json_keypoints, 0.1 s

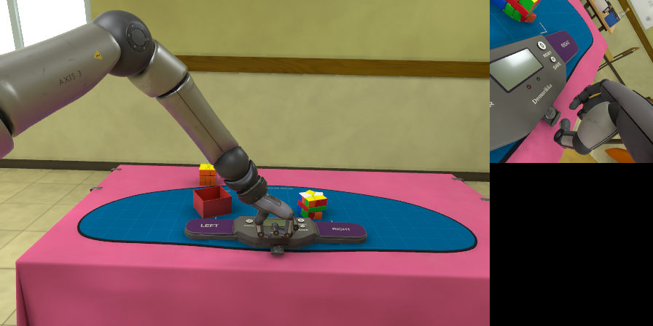R 440 -539 40, 0 0 -100, 1 -100 0, 9, tips 14 24 91, 15 55 91, 5 36 62, -9 34 55. Camera -243 -484 444, 95 2 -32, 3 -100 2
{"arm": {"points": [440.5, -538.9, 160.4, 439.8, -524.2, 40.4, 440.1, -553.4, 40.4], "thumb": [14.1, 23.9, 90.6], "index": [14.6, 55.0, 91.5], "middle": [5.1, 36.2, 62.2], "ring": [-8.5, 33.8, 55.5]}}

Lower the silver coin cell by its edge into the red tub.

{"arm": {"points": [447.8, -543.0, 136.2, 448.0, -528.7, 16.2, 448.4, -558.0, 16.2], "thumb": [14.0, 23.9, 90.7], "index": [14.1, 55.2, 91.9], "middle": [5.1, 36.3, 62.3], "ring": [-8.5, 33.8, 55.6]}}
